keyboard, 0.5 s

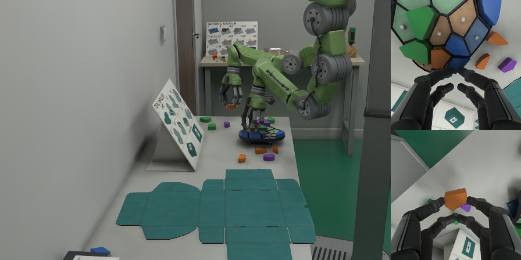R 141 675 2265, -15 97 -17, 75 0 -66, 37, tips 18 -27 146, 18 27 147, -18 8 141, -18 -8 141. L 209 682 1917, -21 97 -9, 43 0 -90, 6, tips 18 11 146, 18 -11 147, -18 -11 147, -18 11 147. Base. Camera 769, -1 34 94, 100 3 0

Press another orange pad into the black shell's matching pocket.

R> d33 r6 s72 x15 L> a16 r12 s37 k2 e3 j3 z45 thumb 0 23 0 index 0 -24 1 middle 0 -24 0 ring 0 24 0
